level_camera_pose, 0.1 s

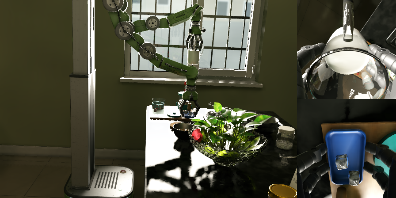R 273 567 1912, 1 100 0, -100 1 0, 55, tips 18 -36 146, 18 35 146, -18 35 146, -18 -36 146. L 322 193 2248, 0 100 0, 50 0 -86, 65, tips 19 42 146, 18 -39 146, -18 -40 146, -18 43 146. Base. Camera 1354, 1 24 97, 100 -4 0
R568642728501600500400501500055t500500500i500500500m500500500r500500500 L580548812500600500550500414065t500500500i500500500m500500500r500500500 B500500500

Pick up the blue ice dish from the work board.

R568640728501600500400501500040t500514497i500480495m500480495r500521495 L580548812500600500550500414050t499472494i503543486m503544486r503455486
